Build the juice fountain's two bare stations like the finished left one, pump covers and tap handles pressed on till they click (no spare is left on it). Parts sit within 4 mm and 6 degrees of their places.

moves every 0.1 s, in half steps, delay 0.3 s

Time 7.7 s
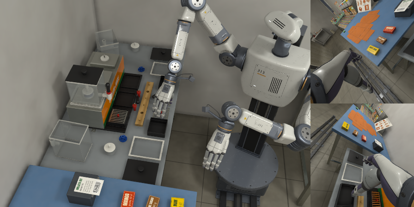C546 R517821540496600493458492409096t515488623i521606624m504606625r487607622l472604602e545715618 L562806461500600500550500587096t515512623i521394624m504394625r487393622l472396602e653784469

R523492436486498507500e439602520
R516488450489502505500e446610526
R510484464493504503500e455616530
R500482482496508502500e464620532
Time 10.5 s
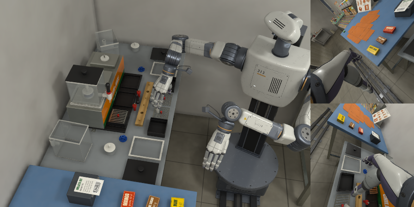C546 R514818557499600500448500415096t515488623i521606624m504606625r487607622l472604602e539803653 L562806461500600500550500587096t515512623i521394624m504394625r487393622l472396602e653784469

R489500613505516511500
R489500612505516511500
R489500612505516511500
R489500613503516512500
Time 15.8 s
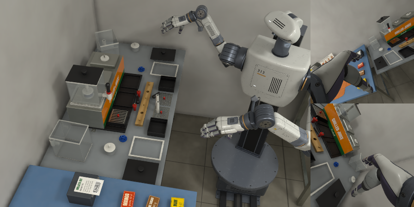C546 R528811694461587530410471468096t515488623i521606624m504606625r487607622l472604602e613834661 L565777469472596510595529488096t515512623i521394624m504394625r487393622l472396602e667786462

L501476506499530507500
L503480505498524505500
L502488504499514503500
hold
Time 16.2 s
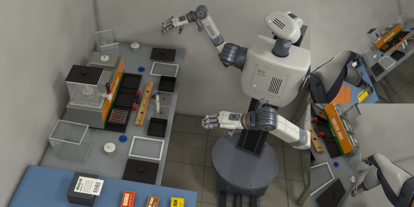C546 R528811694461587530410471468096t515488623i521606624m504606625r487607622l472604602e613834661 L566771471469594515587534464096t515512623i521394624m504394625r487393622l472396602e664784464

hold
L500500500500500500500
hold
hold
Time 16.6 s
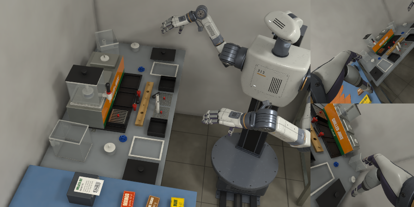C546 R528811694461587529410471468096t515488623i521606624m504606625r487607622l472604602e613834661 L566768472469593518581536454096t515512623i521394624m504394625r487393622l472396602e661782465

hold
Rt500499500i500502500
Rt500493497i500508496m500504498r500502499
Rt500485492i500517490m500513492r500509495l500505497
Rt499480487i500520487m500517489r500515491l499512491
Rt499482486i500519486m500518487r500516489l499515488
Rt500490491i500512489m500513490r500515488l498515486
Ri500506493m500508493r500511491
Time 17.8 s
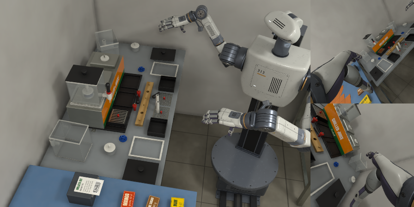C546 R528811694461587530410471468096t515465607i521630607m504630609r487630606l470623586e613834661 L566768472469593518581536454096t515512623i521394624m504394625r487393622l472396602e661782465

R493524443499486494500t500512509i500488509m500488509l502494506
R489532421500482491500r500496503l500496504
R486538405499478489500t500506503i500494502m500497500l500497503
R485542399498476487500t500494496i500500501m500499500e492522479
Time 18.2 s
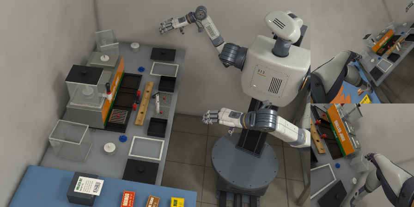C546 R527813690461588528411472465096t515472613i521620616m504620617r487620614l472618592e614834660 L566768472469593518581536454096t515512623i521394624m504394625r487393622l472396602e661782465

R485542399498476487500t500497498i500501500
R484542397498476487500t500498499m500501501
R484542397498476487500
R486542396498476487500t500503502
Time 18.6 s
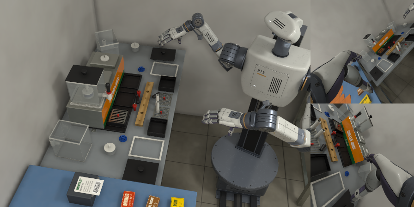C546 R525821671465591522415479451096t515475615i521616618m504616618r487618615l472614595e614838657 L566768472469593518581536454096t515512623i521394624m504394625r487393622l472396602e661782465

R485540399497476488500t500516506i500490503m500494501e481518483
R485542399497476488500t500500501i500499500m500499500e476518482
R483542398497476488500t500498499i500502499e473518484
R484542397499476489500m500503499e470514488
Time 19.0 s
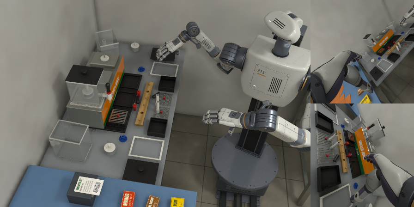C546 R522829651469594516423485438096t515476617i521616618m504617619r487618615l472614595e612841654 L566768472469593518581536454096t515512623i521394624m504394625r487393622l472396602e661782465

R484540397499476489500e465514488
R485540399498476487500m500501500e463512487
R485542399498476487500e457512485
R484542397497476488500
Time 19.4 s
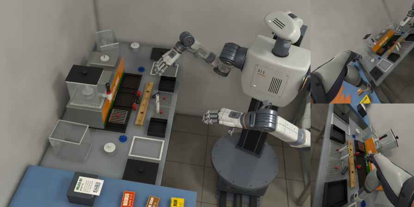C546 R519837630475596511433490426096t515477617i521616618m504616619r487618615l472614595e606845651 L566768472469593518581536454096t515512623i521394624m504394625r487393622l472396602e661782465

R484542397497476488500
R483542398498476490500
R483540399499476489500
R484542397498476487500
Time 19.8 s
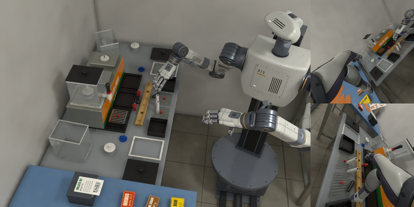C546 R516846609482598506445495416096t515477617i521617617m504617619r487618615l472614595e598847648 L566768472469593518581536454096t515512623i521394624m504394625r487393622l472396602e661782465

R484542395498476487500e439510465
R484542397497476488500e440512458
R485540399498476490500e439510456
R485540399498478490500e439506456
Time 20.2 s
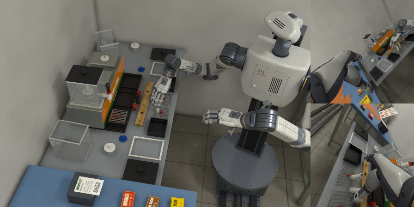C546 R513854588489599503460498408096t515477617i521617617m504617619r487618615l472614595e587848644 L566768472469593518581536454096t515512623i521394624m504394625r487393622l472396602e661782465

R485536408498480490500e445502453
R486530425498482492500
R490522447497488495500
R495512471499494498500
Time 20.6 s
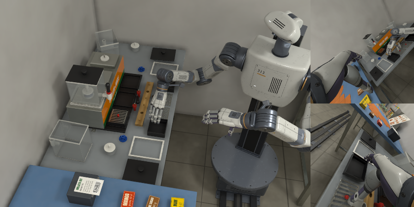C546 R510863568497600501475500403096t515477617i521617617m504617619r487618615l472614595e574850636 L566768472469593518581536454096t515512623i521394624m504394625r487393622l472396602e661782465

R499504489
hold
hold
hold
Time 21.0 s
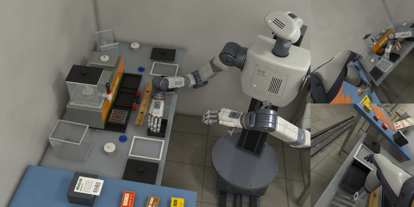C546 R508866559500600501482501402096t515477617i521617617m504617619r487618615l472614595e567850629 L566768472469593518581536454096t515512623i521394624m504394625r487393622l472396602e661782465

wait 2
R502520499
R503542496
R504556498
R500554500
R500536500
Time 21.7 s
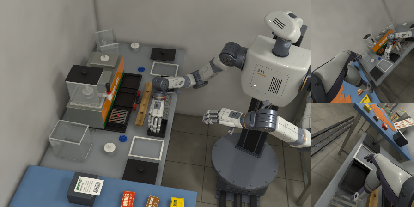C546 R508867558500600500482500402096t515477617i521617617m504617619r487618615l472614595e568850629 L566768472469593518581536454096t515512623i521394624m504394625r487393622l472396602e661782465

R500518500
R500506500
hold
hold
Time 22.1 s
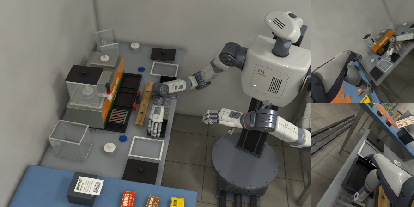C546 R509877558500600500482500402096t515477617i521617617m504617619r487618615l472614595e572852629 L566768472469593518581536454096t515512623i521394624m504394625r487393622l472396602e661782465

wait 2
Rt500505503i500496503m500495503r500494503l500495504
hold
Ri500495503m500495503r500495503l500495504
Ri500494504m500495503r500496503l500494504
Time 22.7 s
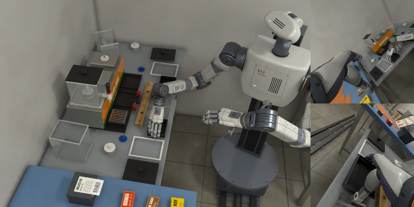C546 R509878558500600500482500402096t515477617i521617618m504617619r487618615l472614595e572852629 L566768472469593518581536454096t515512623i521394624m504394625r487393622l472396602e661782465

Ri500499501m500495503r500496502l500493505
Rt500496498i500499500m500495503r500495503
Ri500498500m500495501r500495502
Rm500494501r500496501l500496502
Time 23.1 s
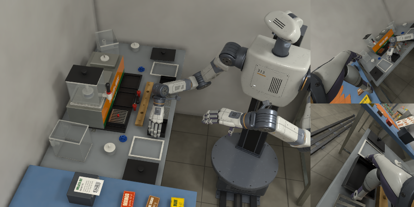C546 R509878558500600500482500402096t515481619i521613621m504610623r487611620l472607601e572852629 L566768472469593518581536454096t515512623i521394624m504394625r487393622l472396602e661782465

Ri500500499m500495500r500495500l501500500
Rt500501500m500495500r500495500l500501499
Ri500501499m500495500r500495500
Rt500503501i500496501m500501500l500499500
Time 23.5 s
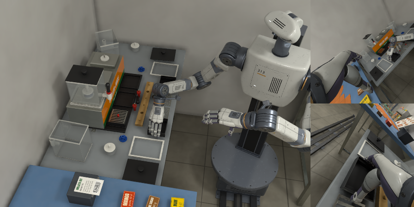C546 R509877558500600500482500402096t515477617i521611622m504604625r488605622l472600604e572852629 L566768472469593518581536454096t515512623i521394624m504394625r487393622l472396602e661782465

Rt499508503i500492503m500500501r500499500l500499501
Rt498512504i500490503m500498500r500498500
Rt498515504i500490503m500497500
Rt498513504r500497501
R500496500r500496501l499500500
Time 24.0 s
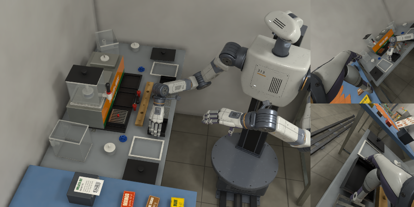C546 R509877558500600499482499402096t516477617i521610623m504602625r488601621l473600605e572852629 L566768472469593518581536454096t515512623i521394624m504394625r487393622l472396602e661782465

R500482500t498511503m500496500
R500468500
R500464500r500497501l500503498
R500472500
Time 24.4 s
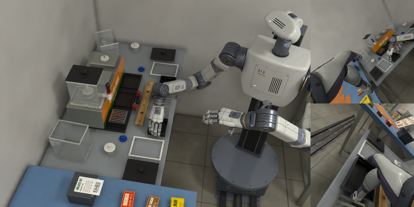C546 R509877558500600500482500402096t516480619i521610622m504602625r487601622l472601604e572852629 L566768472469593518581536454096t515512623i521394624m504394625r487393622l472396602e661782465

R500486500
Rt497510503m500496501l500503498
hold
hold
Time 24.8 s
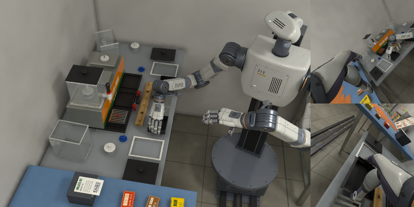C546 R509871558500600500482500402096t516480619i521610622m504602625r487602622l472603603e569851630 L566768472469593518581536454096t515512623i521394624m504394625r487393622l472396602e661782465

R500478500e493500494
R498454501e481496493
R494432505
R490424511
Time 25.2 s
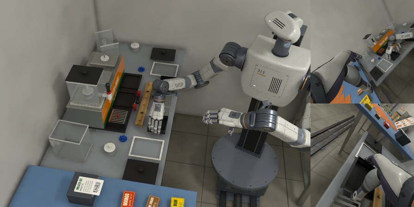C546 R509871558500600500482500402096t515480619i521610622m504602626r487602622l472606601e569851630 L566768472469593518581536454096t515512623i521394624m504394625r487393622l472396602e661782465

R483430519
R475444527502498499500t497510502r501497500l500501500
R465462539503498501500
R454476548503500501500
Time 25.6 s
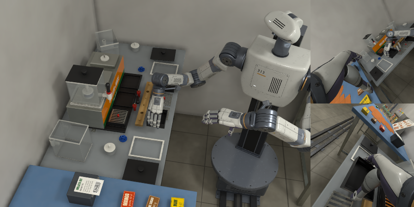C546 R507858560500600500482500402096t515480619i521610622m504602626r487602622l472606601e564849629 L566768472469593518581536454096t515512623i521394624m504394625r487393622l472396602e661782465

R443490562503500501500r500496501l500498501
R434500571505500502500
R427508579506500504500
R425512580t498508502l500501499
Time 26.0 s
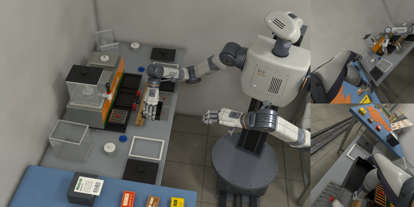C546 R500851568499600502483501402096t515480619i521610622m504602626r488602621l472607601e558844632 L566768472469593518581536454096t515512623i521394624m504394625r487393622l472396602e661782465

R426512582504500503500
R426512582506500504500
R426512582506500504500
R425512580506500504500
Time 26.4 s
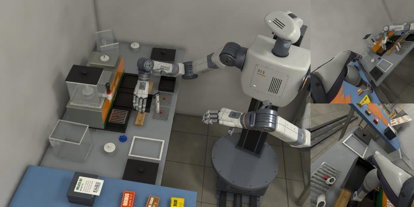C546 R485852583498600504483504402096t515480619i521610622m504602626r488602622l472605601e553839636 L566768472469593518581536454096t515512623i521394624m504394625r487393622l472396602e661782465

R427510579
R433510574506500504500
R444512560t499508502r500497501
R457518545504500503500
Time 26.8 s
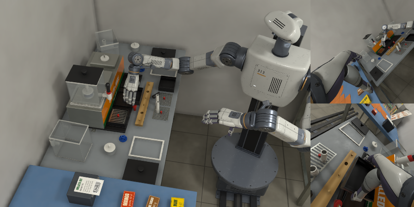C546 R471855600496600508483507402096t515480618i521610623m504602626r488601622l472606601e548832639 L566768472469593518581536454096t515512623i521394624m504394625r487393622l472396602e661782465

R472528531
R483538519
R491546509
R497548504
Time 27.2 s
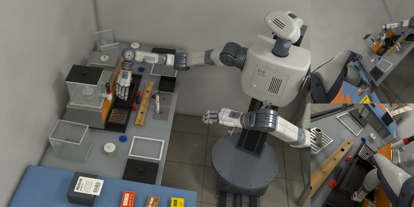C546 R460858611495599510483509402096t515480618i521610623m504602626r488601622l472606601e542825639 L566768472469593518581536454096t515512623i521394624m504394625r487393622l472396602e661782465

R500536500
R500518500
R500504500501500502500
hold
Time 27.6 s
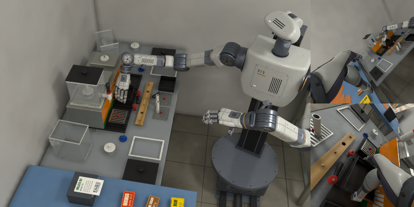C546 R459867613495599510483509402096t515480618i521610623m504601626r488601622l472606601e541826638 L566768472469593518581536454096t515512623i521394624m504394625r487393622l472396602e661782465

hold
hold
Rt500508502i499490503r500498500
hold
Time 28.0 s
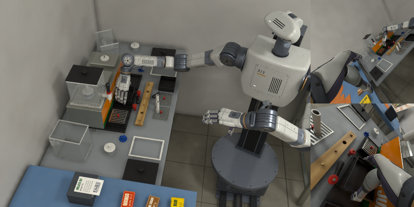C546 R459868613494599510483509402096t515480618i521610623m504601626r488601622l472606601e542826638 L566768472469593518581536454096t515512623i521394624m504394625r487393622l472396602e661782465

hold
R501506497
R501514497
R501518497
R499518498
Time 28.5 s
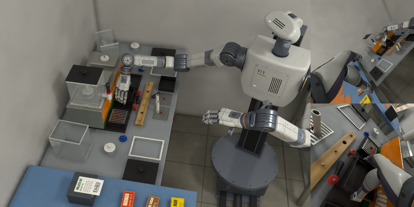C546 R459868613494599510483509402096t516480618i521610623m504601626r488601622l472606601e542826638 L566768472469593518581536454096t515512623i521394624m504394625r487393622l472396602e661782465

R499512494t498508503r500498500
R502506490
R505500491
R508500494
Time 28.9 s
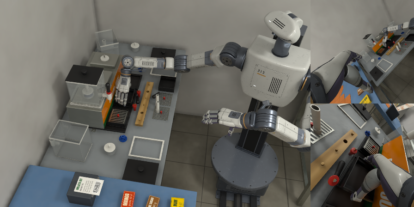C546 R459872612495599510483509402096t516480618i521610623m504601626r488601622l472606601e542827637 L566768472469593518581536454096t515512623i521394624m504394625r487393622l472396602e661782465

R504504500496500495500
R500506504491500491500
R496510506489500490500m501497500r500497501
R496510506489500490500
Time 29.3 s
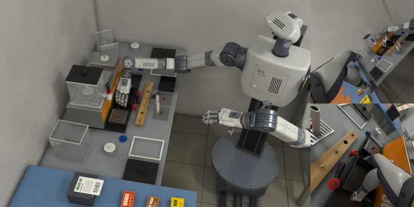C546 R460872611495599510483509402096t516479618i520609623m504601626r487601622l472606601e543828637 L566768472469593518581536454096t515512623i521394624m504394625r487393622l472396602e661782465

R498510505
R498508505496500497500
hold
R497508504
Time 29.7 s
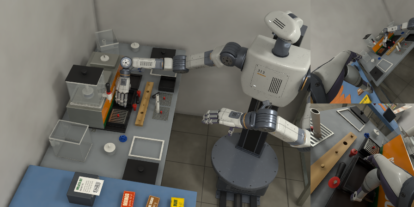C546 R459874612501600502483502401096t515479618i521610623m504602625r487601622l472606601e540826635 L566768472469593518581536454096t515512623i521394624m504394625r487393622l472396602e661782465

hold
hold
hold
R501504502502500499500t498506502i500493503r501498500
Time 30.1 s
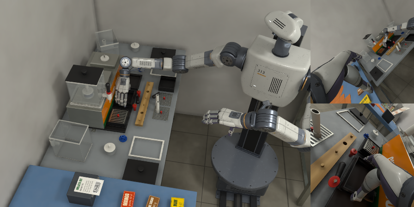C546 R459874612501600500483501401096t515479618i521610623m505602625r487601622l472606601e539826634 L566768472469593518581536454096t515512623i521394624m504394625r487393622l472396602e661782465

R500498500t499502501i500498501m500499501r500499500
R500486500500500500500t500499499i500501499m500501500r500501500l500501499
R502472499t500497498i500504498m500503500r500503500l500503498
R511470504t502495497i500506497m500505499r500505500l500506496
R523478511t500493496i500511493m500514494r500514494l500507495
R545492525t499498498i500510494
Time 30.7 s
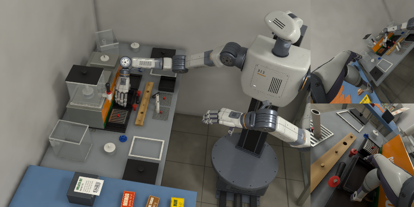C546 R459874612501600500483500401096t515478618i521610622m505603625r487602622l472606600e539826635 L566768472469593518581536454096t515512623i521394624m504394625r487393622l472396602e661782465

R565496535t498503502i501506496m499509495
R586498546t501505502i501503497r500504498
R598494553t502503502
R603496555t500501501
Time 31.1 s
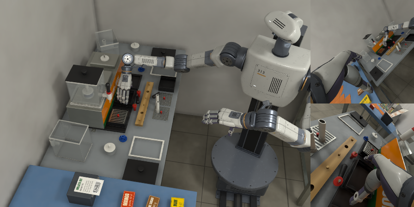C546 R463869614501600500483500401096t516472614i520616619m505614621r487614618l472613595e543828638 L566768472469593518581536454096t515512623i521394624m504394625r487393622l472396602e661782465

R603496555i500503497
R601498554i500503497e594518540
R601496554500500500500i500503497e597504547
R601496554i500504497e603490553
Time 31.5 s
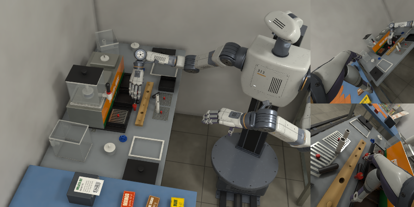C546 R482868624500600500483500401096t516477617i521616620m504617619r487618616l472614595e560836647 L566768472469593518581536454096t515512623i521394624m504394625r487393622l472396602e661782465

R601496554i500504497e604482551
R601496554
R595496552
R582496543
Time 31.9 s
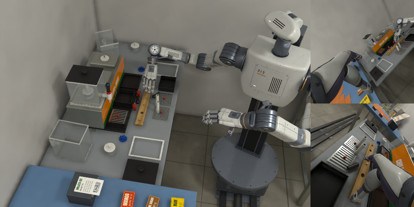C546 R502867635500600500483500401096t515477617i521616620m504617619r487618616l472614595e580838656 L566768472469593518581536454096t515512623i521394624m504394625r487393622l472396602e661782465

R565498535
R538498520
R518500509
R504502503500502500500
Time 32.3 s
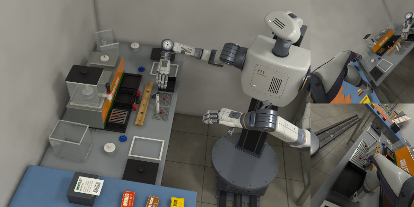C546 R521866645500600500483500401096t515477617i521616620m504617619r487618616l472614595e599836661 L566768472469593518581536454096t515512623i521394624m504394625r487393622l472396602e661782465

R501502502
hold
hold
hold
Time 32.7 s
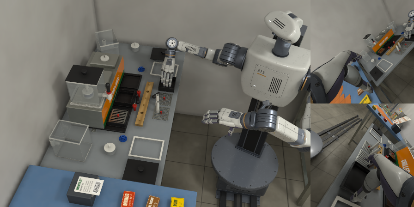C546 R526866647500600500483500402096t515477617i521616620m504617619r487618616l472614595e604835661 L566768472469593518581536454096t515512623i521394624m504394625r487393622l472396602e661782465

R498520501
R499540503499500498500
R499552503
R500550500
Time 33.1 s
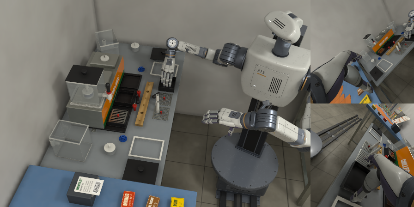C546 R526866648500600500482500402096t515477617i521616620m504617619r487618616l472614595e604835661 L566768472469593518581536454096t515512623i521394624m504394625r487393622l472396602e661782465

R499534498
R500518500
Ri501503497
Ri501503496
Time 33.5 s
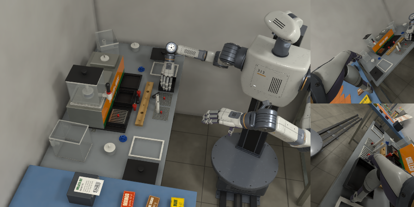C546 R526876648501600500482500402096t515477617i521616620m504617619r487618616l472614595e604837659 L566768472469593518581536454096t515512623i521394624m504394625r487393622l472396602e661782465

hold
Ri500500498
Ri500499500
hold
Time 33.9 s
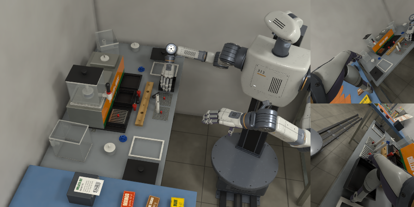C546 R526877648501600500482500402096t515477617i521618618m504617619r487618616l472614595e605838658 L566768472469593518581536454096t515512623i521394624m504394625r487393622l472396602e661782465

hold
Rt500506502i500495503m500495503r500493504l500496504
hold
Rt500505502i500496503m500495503l500496504
Ri500496503m500495503r500494503l500496503
Ri500496503m500495503r500495502l500494504
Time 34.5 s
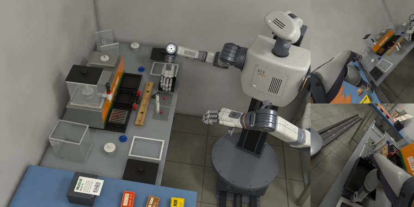C546 R526877648501600500482500402096t515477618i521616618m504617619r487617616l472613595e605838658 L566768472469593518581536454096t515512623i521394624m504394625r487393622l472396602e661782465

Rt500499500i500494504m500495503r500495502l500493505
Rt500496498i500498501m500495502r500495501
R500502500m500494501r500494500l500496502
Ri500499500m500495500l500499500
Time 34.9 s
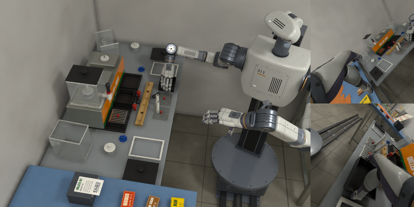C546 R526877648501600500482500402096t515482620i521612621m504610624r487608621l472607601e605838658 L566768472469593518581536454096t515512623i521394624m504394625r487393622l472396602e661782465

Rm500496500r500496500l500501500
Rm500496500r500501500
Rm500495500l500502499
Rt500503501i500497501m500501500r500499500l500498501
